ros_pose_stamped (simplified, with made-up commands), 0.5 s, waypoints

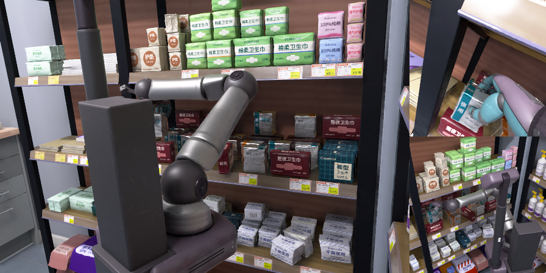R 341 532 1079, 19 41 -89, 82 44 37, 33, tips 16 22 124, 21 70 125, 4 71 125, -12 68 122, -28 68 109. Base. Camera -391 -607 1330, 64 73 -25, 74 -67 -7
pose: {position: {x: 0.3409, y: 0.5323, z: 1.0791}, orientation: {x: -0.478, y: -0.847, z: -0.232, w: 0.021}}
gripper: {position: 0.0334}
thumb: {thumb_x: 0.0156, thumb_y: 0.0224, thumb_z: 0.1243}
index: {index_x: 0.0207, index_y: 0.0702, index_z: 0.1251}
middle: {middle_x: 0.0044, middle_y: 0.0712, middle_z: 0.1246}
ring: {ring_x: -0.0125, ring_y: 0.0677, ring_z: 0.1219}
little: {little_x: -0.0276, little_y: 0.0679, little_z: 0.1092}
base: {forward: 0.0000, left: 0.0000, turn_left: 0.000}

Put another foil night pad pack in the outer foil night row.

pose: {position: {x: 0.3810, y: 0.5769, z: 1.0591}, orientation: {x: -0.480, y: -0.845, z: -0.235, w: 0.017}}
gripper: {position: 0.0205}
thumb: {thumb_x: 0.0156, thumb_y: 0.0243, thumb_z: 0.1240}
index: {index_x: 0.0207, index_y: 0.0687, index_z: 0.1251}
middle: {middle_x: 0.0044, middle_y: 0.0708, middle_z: 0.1240}
ring: {ring_x: -0.0124, ring_y: 0.0655, ring_z: 0.1217}
little: {little_x: -0.0275, little_y: 0.0680, little_z: 0.1092}
base: {forward: 0.0002, left: -0.0005, turn_left: 0.001}
